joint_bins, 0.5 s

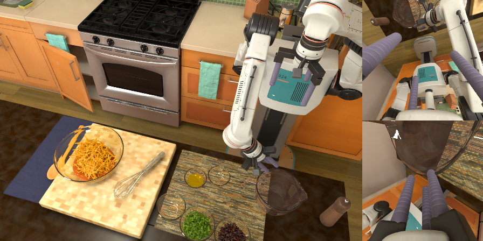R joints 152 -7 3 102 72 -80 -60, 553 -25 132, -17 63 -76, 83 -33 -46, 34. L joints 157 -11 38 40 58 -154 102, 513 -49 509, 0 0 -100, 0 -100 0, 116. Torso joints 680. Camera 1237 -159 1094, -62 -22 -76, -34 94 0

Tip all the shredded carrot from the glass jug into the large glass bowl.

147 140 121 116 122 94 160 162 127 128 128 127 129 126 129 255 128
